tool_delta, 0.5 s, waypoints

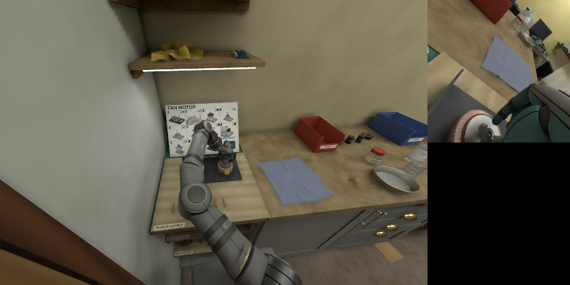R 63 544 542, 0 100 0, 99 0 -14, 12, tips 13 22 104, 13 57 105, 5 37 62. Base. Camera 625, 0 62 79, 100 0 0

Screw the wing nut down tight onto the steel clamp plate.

R499498482501501392499t500500500i500500500m500500500 B500500500
